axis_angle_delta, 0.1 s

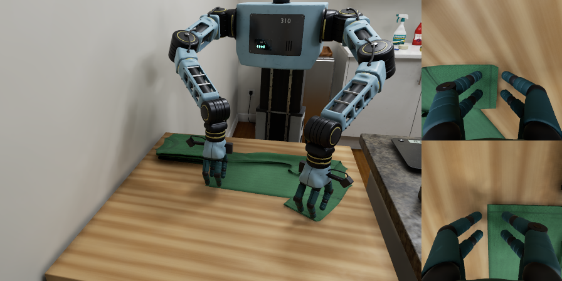R 541 -68 883, 2 0 -100, -99 -12 -2, 32, tips 19 -24 131, 19 24 131, -19 24 131, -19 -24 131. L 583 231 882, 1 0 -100, 92 -40 1, 31, tips 19 24 131, 19 -24 131, -19 -24 131, -19 24 131. Base. Camera 1353 268 1425, -83 -36 -43, -39 92 -2

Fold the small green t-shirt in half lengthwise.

right position: 0.0 0.0 -0.4; rotation: -0.23 0.97 -0.03 0.3; gripper: 3.2; thumb: 0.0 0.0 0.0; index: 0.0 0.0 0.0; middle: 0.0 0.0 0.0; ring: 0.0 0.0 0.0
left position: 0.1 0.0 -0.3; gripper: 3.2; thumb: 0.0 0.0 0.0; index: 0.0 0.0 0.0; middle: 0.0 -0.1 0.0; ring: 0.0 0.0 0.0
base: 0.0 0.0 0.0
